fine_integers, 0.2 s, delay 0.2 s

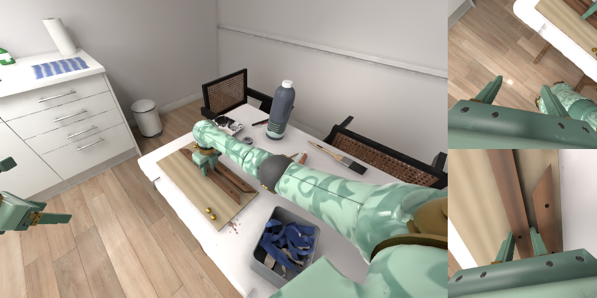R 602 -215 773, 1 2 -100, 26 -97 -1, 32. L 539 234 938, 28 -31 -91, -76 -65 -1, 80. Base. Head -29 44. Camera 144 -39 1364, 63 -35 -69, -48 -88 0
60178,-21500,77310,-31010,-4060,-194,3162,53871,23391,93834,26475,-12135,5817,7985,0,0,0,-4984,7640

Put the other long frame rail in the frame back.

60124,-21474,79898,-31007,-4051,-215,20,53847,23374,93855,26475,-12135,5821,7985,0,-13,2,-4986,7639
